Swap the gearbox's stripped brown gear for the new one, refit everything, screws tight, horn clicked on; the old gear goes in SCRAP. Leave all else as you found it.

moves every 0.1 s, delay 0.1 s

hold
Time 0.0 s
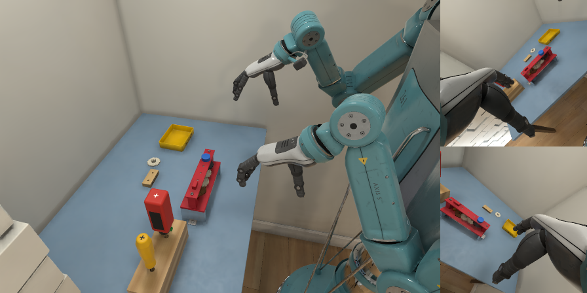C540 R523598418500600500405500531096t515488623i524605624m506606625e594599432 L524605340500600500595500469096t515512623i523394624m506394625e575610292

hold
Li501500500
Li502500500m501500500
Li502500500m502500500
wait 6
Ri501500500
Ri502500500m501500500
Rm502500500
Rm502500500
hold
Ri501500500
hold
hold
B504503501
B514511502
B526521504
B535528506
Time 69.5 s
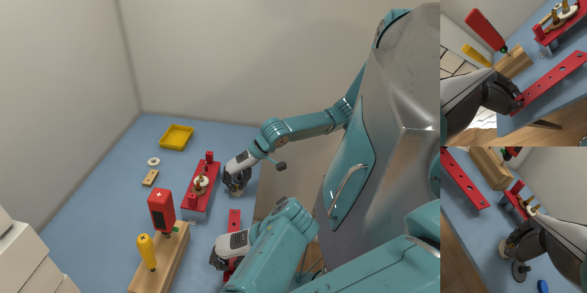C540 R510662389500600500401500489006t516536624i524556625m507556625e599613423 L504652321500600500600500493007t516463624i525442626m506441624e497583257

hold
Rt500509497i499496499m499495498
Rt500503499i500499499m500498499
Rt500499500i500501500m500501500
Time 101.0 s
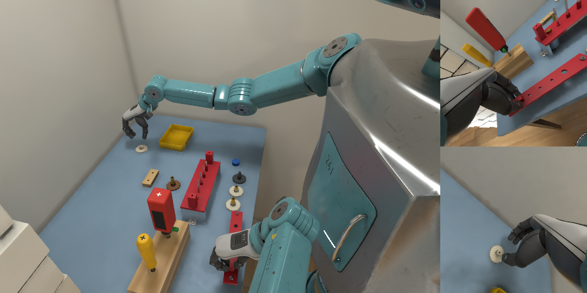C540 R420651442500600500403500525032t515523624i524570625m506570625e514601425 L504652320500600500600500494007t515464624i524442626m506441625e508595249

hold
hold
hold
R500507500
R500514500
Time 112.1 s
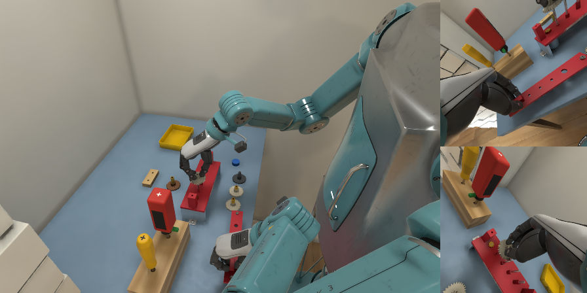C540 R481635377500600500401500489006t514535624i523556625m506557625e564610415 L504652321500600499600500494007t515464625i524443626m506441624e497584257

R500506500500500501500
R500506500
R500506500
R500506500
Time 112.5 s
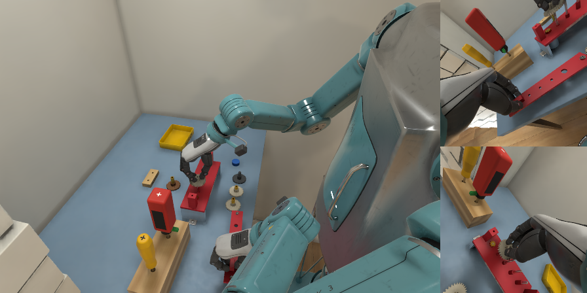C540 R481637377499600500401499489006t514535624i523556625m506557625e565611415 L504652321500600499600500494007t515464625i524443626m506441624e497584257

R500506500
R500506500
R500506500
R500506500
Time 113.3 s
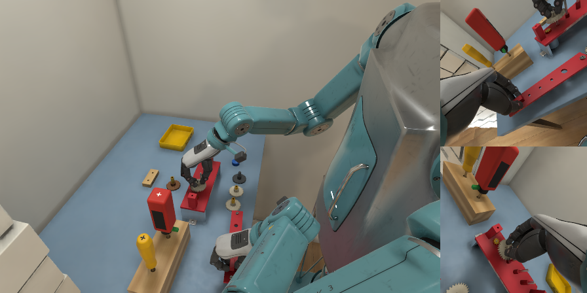C540 R481642377500600500401500489006t514535624i523556625m506557625e567612414 L504652321500600499600500494007t515464625i524443626m506441624e497584257

R500506500
R500506500
R500506500
R500506500
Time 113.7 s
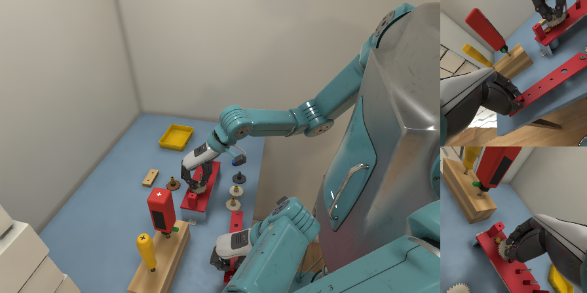C540 R481645377499600500401499489006t514535624i523556625m506557625e567612414 L504652321500600499600500494007t515464625i524443626m506441624e497584257

R500506500
R500506500
R500504500
R500502500
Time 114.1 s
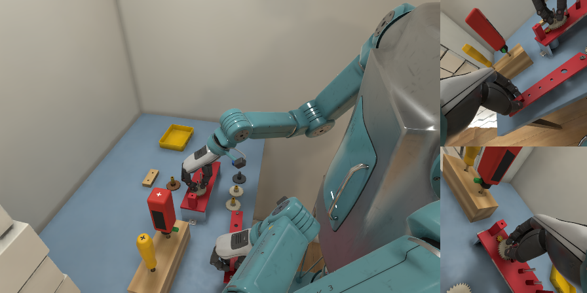C540 R481647377499600500401499489006t514535624i523556625m506557625e568612414 L504652321500600499600500494007t515464625i524443626m506441624e497584257

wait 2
Rt500507498i500499500m500497499
Rt500502500m500499500
Rt500499500i500501500m500501500
Rt500499500m500501500
Rt500498500i500502500m500502500
Rt500498500i500503500m500503500
Rt500494500i500508500m500507500
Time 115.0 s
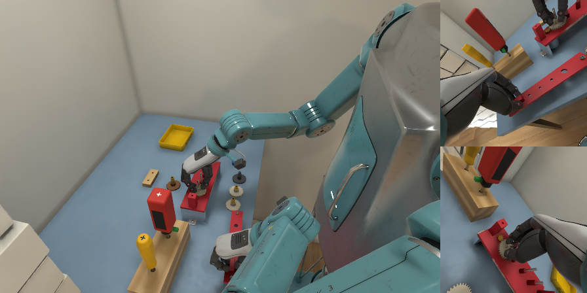C540 R481647377499600500401499489012t514532625i524558625m506560625e568612414 L504652321500600499600500494007t515464625i524443626m506441624e497584257

Rt501491500i500512500m500510500
hold
Rm500505500
Li499509497
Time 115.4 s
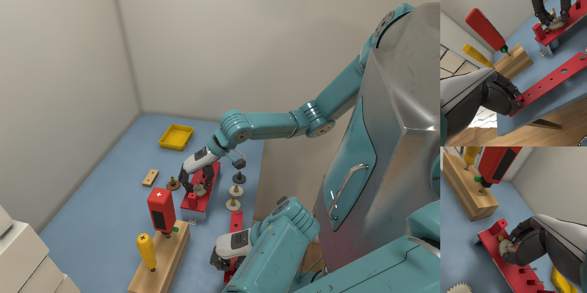C540 R481647377499600500401499489031t515524625i524569625m506569625e568612414 L504652321500600499600500494007t515464625i524443626m506441624e497584257

hold
Rm501500500
hold
hold
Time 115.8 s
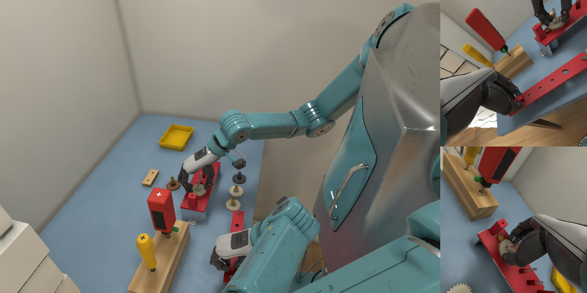C540 R481647377499600500401499489032t515523625i524570625m507570625e568612414 L504652321500600499600500494007t515464625i525443626m506441625e497584257

hold
R500498500
R500488500
R500478500
R500471500
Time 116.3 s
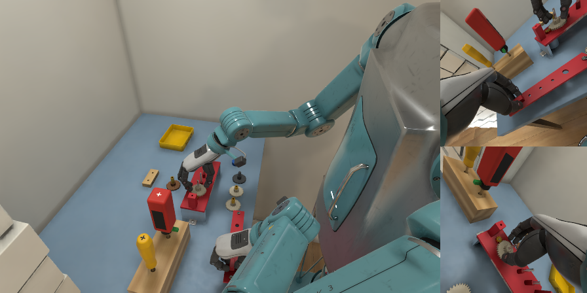C540 R481643377499600500401499489032t515523625i524570625m507570625e567612414 L504652321500600499600500494007t515464625i525443626m506441625e497584257

R497470502
R487476510
R477486519
R468494526500501499500
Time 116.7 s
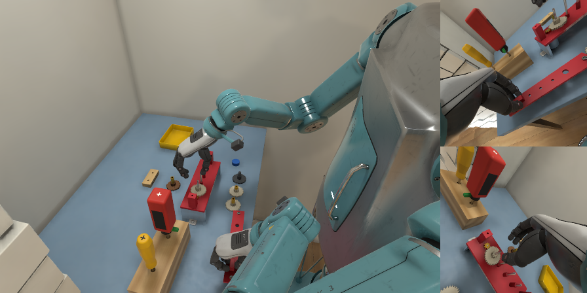C540 R475633381499600500401499489032t515523625i524570625m507570625e561608416 L504652321500600499600500494007t515464625i525443626m506441625e497584257

R463499530
R463504530
R467511527
R479523518
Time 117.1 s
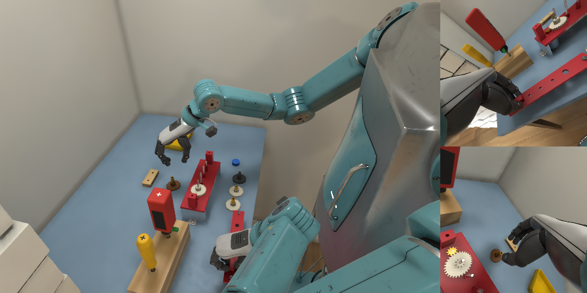C540 R460635393501600500401501490032t515523625i524570625m507570625e551602417 L504652321500600499600500494007t515464625i525443626m506441625e497584257

R491533509
R498534502
R500526500
R500514500
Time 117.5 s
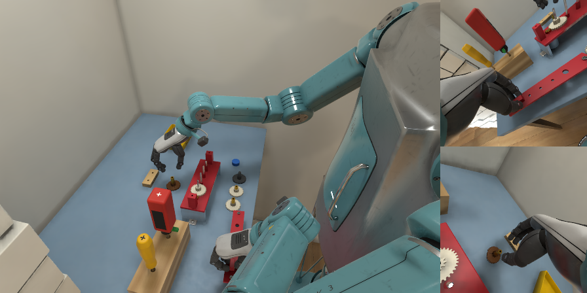C540 R458647395500600500401500490032t515523625i524570625m507570625e552603415 L504652321500600499600500494007t515464625i525443626m506441625e497584257

R500504500
hold
hold
hold
R500510500
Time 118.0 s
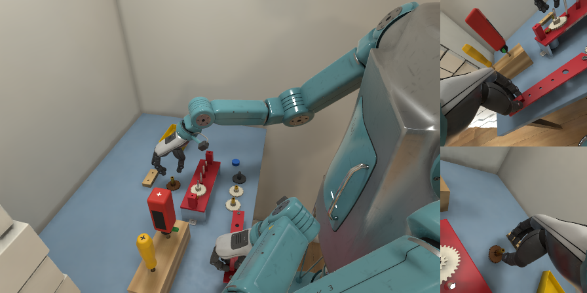C540 R458648395500600500401500490032t515523625i524570625m507570625e552603415 L504652321500600499600500494007t515464625i525443626m506441625e497584257

R500519501
R500523500
R500520500
R500512500
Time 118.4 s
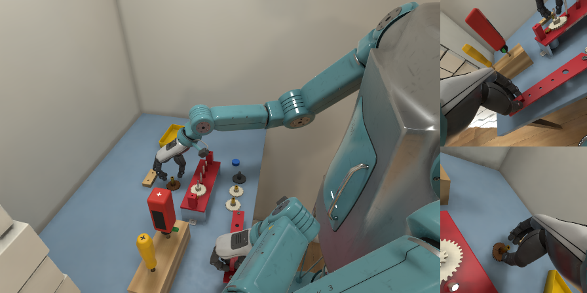C540 R458657395500600500401500490032t515523625i524570625m507570625e552604413 L504652321500600499600500494007t515464625i525443626m506441625e497584257

hold
Lt504487496i497509496
hold
hold
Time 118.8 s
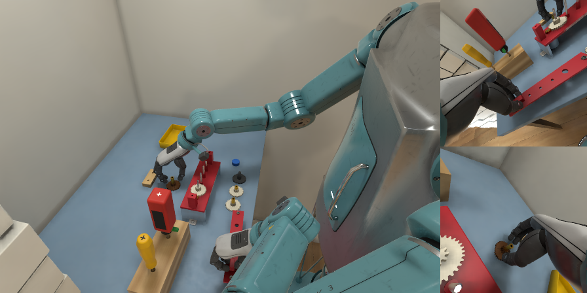C540 R458657395500600500401500490032t515523625i524570625m507570625e552604413 L504652321500600499600500494008t516464625i524443626m506441625e497584257

hold
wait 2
Rt500505500i500497500m500496500
Rt500506500i500496500m500495500
Rt500506500i500496500m500495500
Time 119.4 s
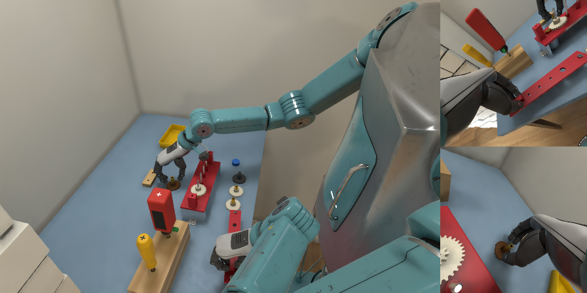C540 R458657395500600500401500490028t515526625i524568625m507568625e552604413 L504652321500600499600500494008t516464625i524442626m506441624e497584257

Rt500506500i500496500m500495500
Rt500505500i500496500m500495500
Rt500505500i500496500m500495500
Rt500505500i500495500m500495500
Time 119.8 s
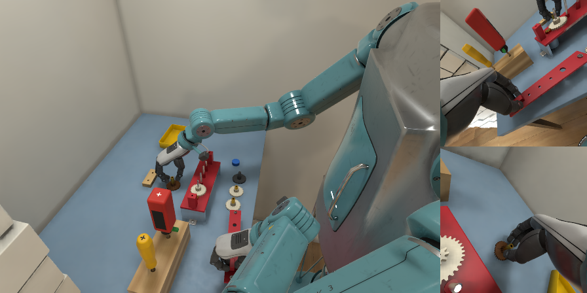C540 R458657395500600500401500490015t515533625i524563625m507561625e552604413 L504652321500600499600500494008t516464625i524442626m506441624e497584257

Rt500505500i500495500m500495500
Rt500506500i500495500m500495500 Lt502487495
Rt500506500i500495500m500495500
Rt500501499i500495500m500499500
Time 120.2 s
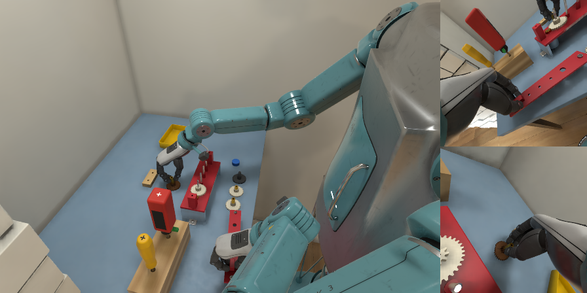C540 R458657395500600500401500490004t515538625i524558626m507556626e552604413 L504652321500600499600500494007t516464624i524442626m506441624e497584257

Rt500506498i500499499m499498499
Rt501511496i499498498m499496497
Rt501514495i499497498m499495497
Rt501512496i499495498
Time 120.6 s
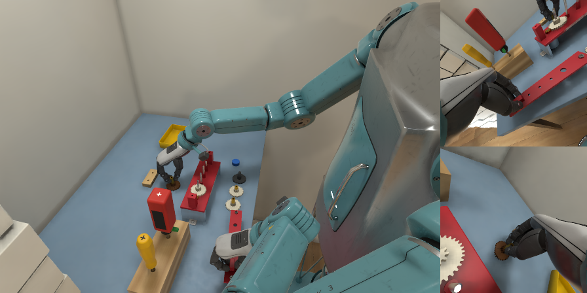C540 R458657395500600500401500490001t515540624i524558625m506554625e552604413 L504652321500600499600500494007t516464624i524442625m506441624e497584257

Rt501508498i498493498
Rt501504499i498493498m500500501
hold
Rt501505498
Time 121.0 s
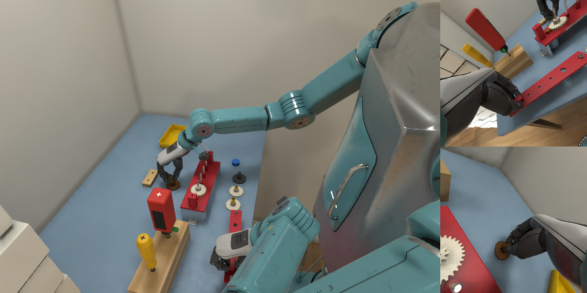C540 R458657395500600500401500490000t515541624i524558626m506553624e552604413 L504652321500600499600500494007t516464624i524442625m506441624e497584257

hold
R500496500
R500485500
R500472500e498494509
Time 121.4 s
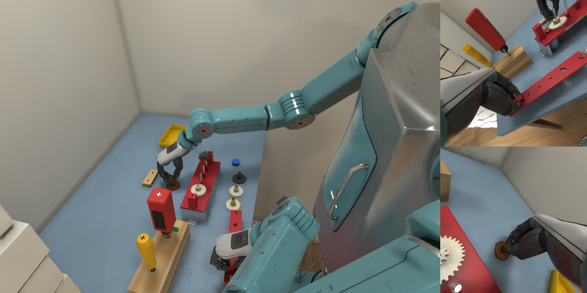C540 R458656395500600500401500490000t515541624i524558626m506552625e552604414 L504652321500600499600500494007t516464624i524443625m506441624e497584257

R500458500
R503453498
R511457490t502507498
R522468482t502508497i498493497m501500499
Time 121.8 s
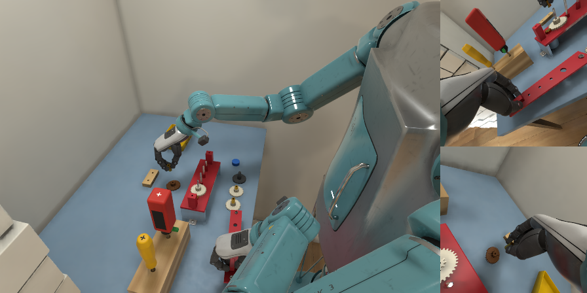C540 R459639394499600500401499490000t515541624i524558626m506552625e552602418 L504652321500600499600500494007t516464624i524443625m506441624e497583257

R533483474t502509497i498492497m501499499
R539495469
R538500469i499493497
R532502475
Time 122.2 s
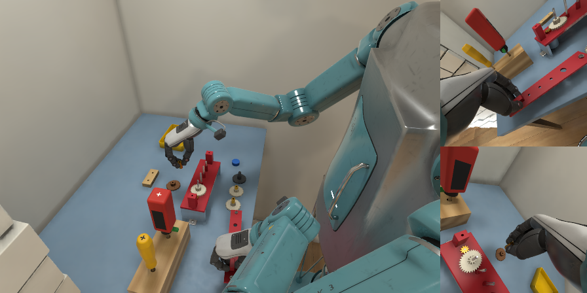C540 R473632383499600500401499490000t515542624i524558625m506552624e560608416 L504652321500600499600500494007t516464624i524443625m506441624e497583257

R521506483i498492497
R511507491
R504505496
hold
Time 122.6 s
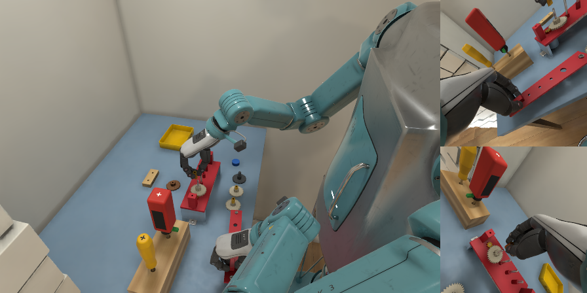C540 R481634377500600500401500490000t515542624i524558625m507552624e564610415 L504652321500600499600500494007t516464624i524443625m506441624e497583257

Rm500500501
hold
hold
R500500500499500501500
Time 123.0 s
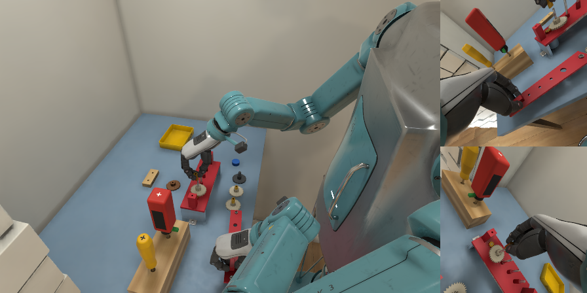C540 R481634377500600500401500490000t515542624i524559625m506552625e564610415 L504652321500600499600500494007t516464624i524443625m506441624e497583257

R502502501498500503500
R504503502497500505500
R504503502497500505500
R502502502498500503500
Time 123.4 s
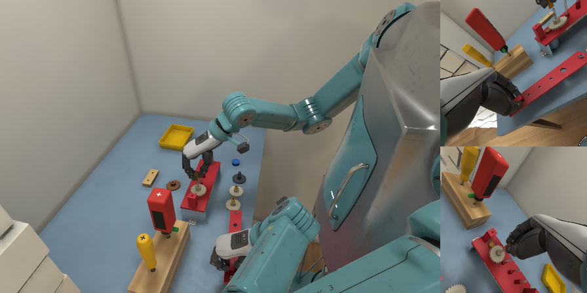C540 R482635377495600497401495490000t515542624i524559625m506552625e569611416 L504652321500600499600500494007t516464624i524442625m506441624e497583257

R501502501499500501500 Lt501487496i499509497m499504498
R499502501
R499503501
hold
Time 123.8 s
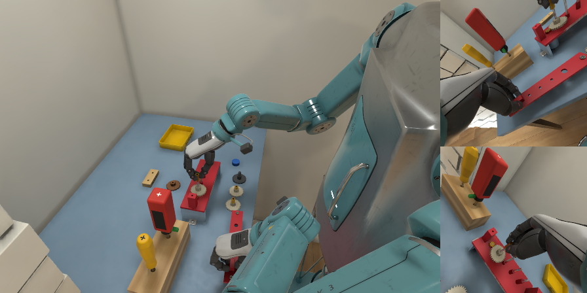C540 R482636378493600495401493490000t515542624i524559625m506552625e570612417 L504652321500600499600500494007t515464624i524443625m505441624e497583257

R500503500
R500504500
R500505499
R500505499
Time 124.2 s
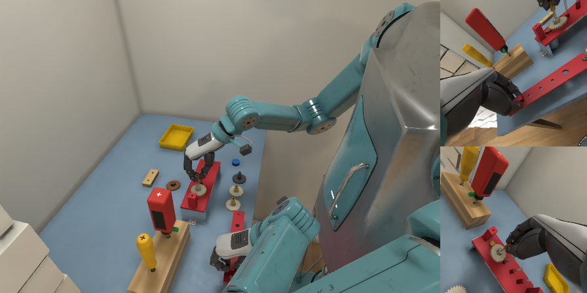C540 R482638378493600495401493490000t515542624i524558625m506552625e570612416 L504652321500600499600500494007t515464624i525443625m505441624e497583257

R500506500
R500506500
R500506500
R500506500
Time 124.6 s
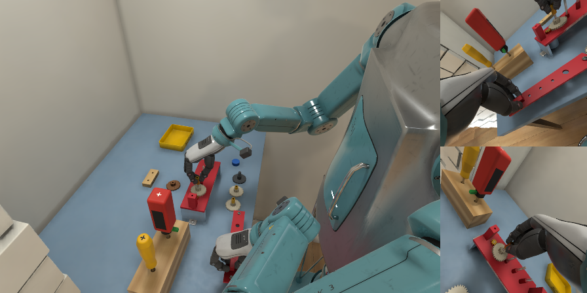C540 R482640378493600495401493490000t515542624i524558625m506552625e571612416 L504652321500600499600500494007t515464624i525443625m505441624e497583257

R500506500
R500506500
R500506500t501507498i498491497m500500499 Lt503487496
R500504500
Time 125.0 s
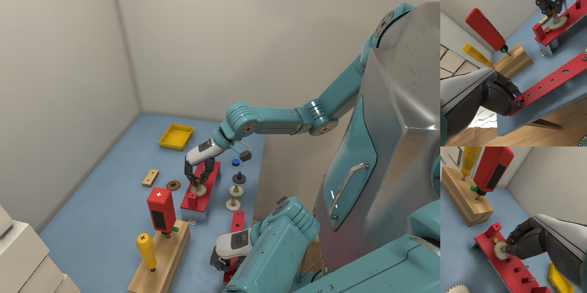C540 R482642378493600495401493490000t515542624i524558625m506552625e572613416 L504652321500600499600500494007t515464624i525443625m505441624e497583257

R500502500
hold
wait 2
Rt501504499i499496499
Rt500499500i500499500
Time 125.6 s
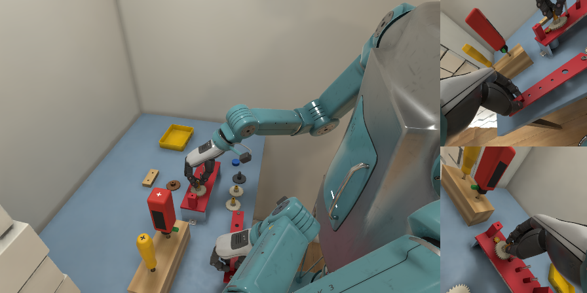C540 R482643378493600495401493490000t515541624i524558625m506552624e572613416 L504652321500600499600500494007t515464624i525443626m505441624e497583257

Ri500501500m500501500
Rt500498500i500501500m500502500
Rt500498499i500502499m500503500
Rt500497500i500502500m500504501
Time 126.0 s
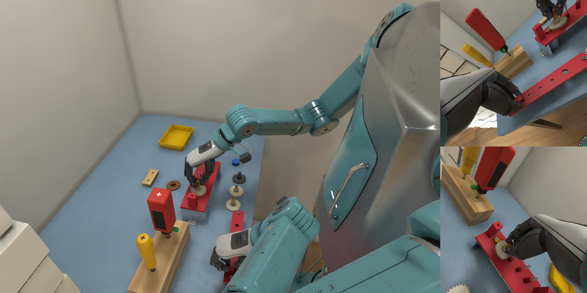C540 R482643378493600495401493490003t515539624i525560626m506553624e572613416 L504652321500600499600500494007t515464624i525443626m505441624e497583257

Rt500490500i500509499m500512501
Rt500486501i500515500m500518501
Rt500488500i499511500m500515501
Ri499503500m500506500
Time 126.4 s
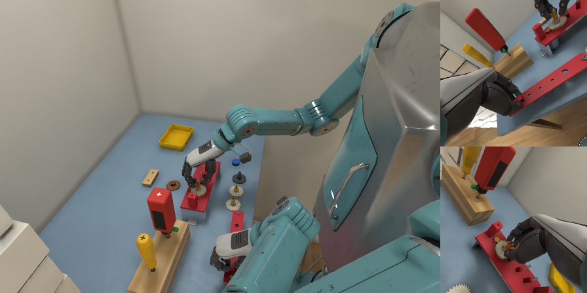C540 R482643378493600495401493490027t515528625i525572625m506568625e572613416 L504652321500600499600500494007t515464624i525443626m505441624e497583257

Ri499497500
Rm500499500
hold
hold
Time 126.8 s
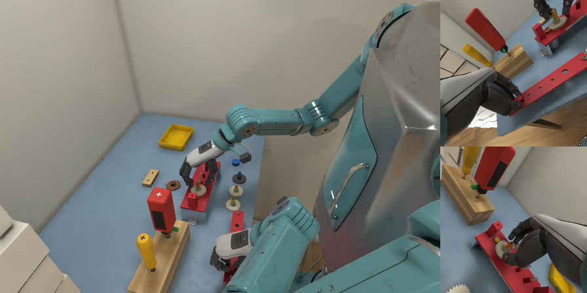C540 R482643378493600495401493490032t515524624i523571625m506571625e572613416 L504652321500600499600500494007t515464624i525443626m505441624e497583257

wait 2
R500494500 Li497509496
R500483500
R504475499
R512475498500500499500
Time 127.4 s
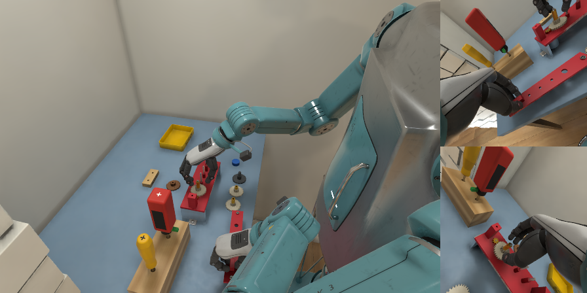C540 R482639378493600495401493490032t515524624i523571625m506571625e571612416 L504652321500600499600500494007t515464624i523443625m505441624e497583257

R525482497501500498500
R540492494502500496500
R548502492503500496500e526505506
R546511493503500496500
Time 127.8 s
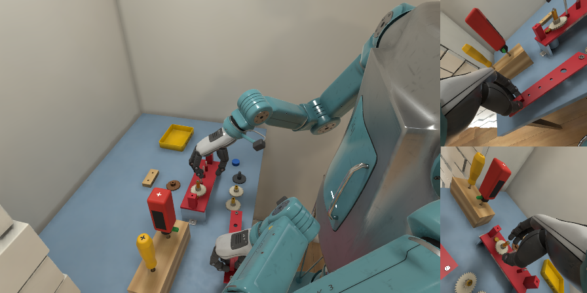C540 R495632376496600497401496490032t515524624i523571625m506571625e578613418 L504652321500600499600500494007t515464624i523443625m505441624e497584257

R534523495502500496500
R517535497
R505539499
R501534500
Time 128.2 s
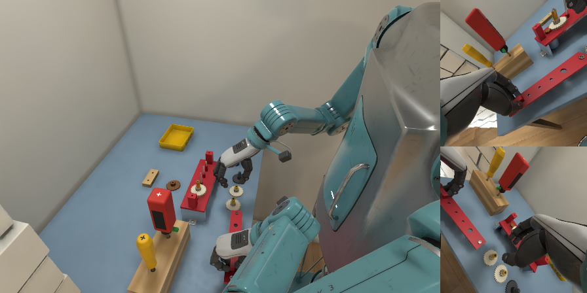C540 R507644374500600500400500490032t515524624i523570625m506571625e588615419 L504652321500600500600500494007t515464624i523443625m505441624e497584257

R500522500
R500510500
hold
hold
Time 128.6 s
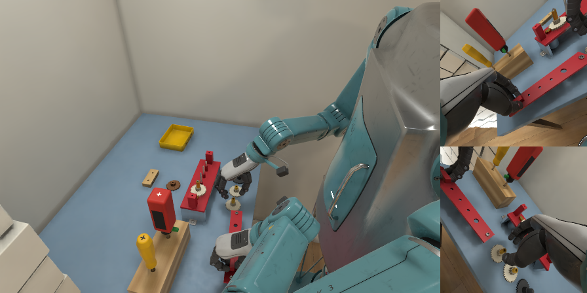C540 R507651374500600500401500490032t515524624i523570625m506571625e590615419 L504652321500600499600500494007t515464624i523443625m505441624e497584257

hold
hold
R500506500
R500514500
R500518500
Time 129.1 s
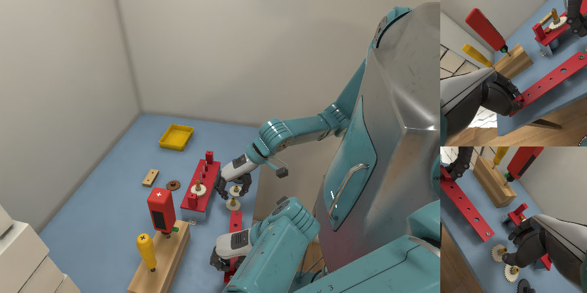C540 R507654374500600500401500490032t515524624i523570625m506571625e590615418 L504652321500600499600500494007t515464624i523443625m505441624e497584257

R500519501
R500517501
R501514500
R501508500
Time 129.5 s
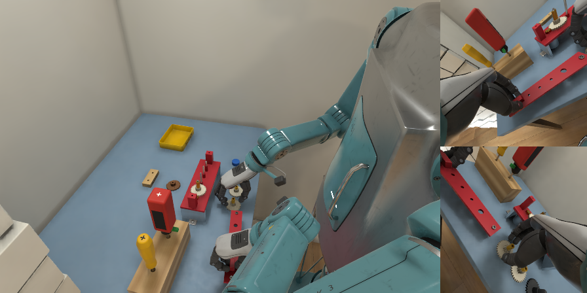C540 R507661375500600500401500490032t515524624i523570625m506571625e592616417 L504652321500600499600500494007t515464624i523443625m505441624e497584257

R500503500
hold
hold
Rt501502500i500498500m500498500
Rt501504500i500496500m500496500
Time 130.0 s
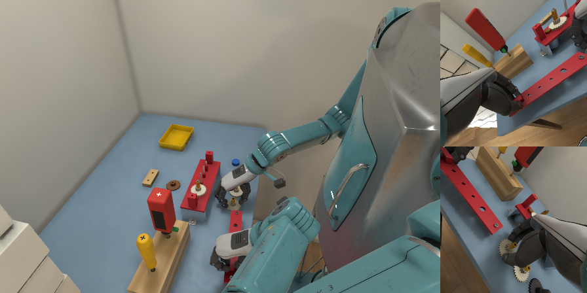C540 R507662375500600500401500490031t515524624i523570625m506570625e592616417 L504652321500600499600500494007t515464624i523443625m505441624e497584257

Ri500496500m500496500
Rt500504500i500496500m500496500
Rt500503500i500496500m500496500
Rt500503500i500496500m500496500
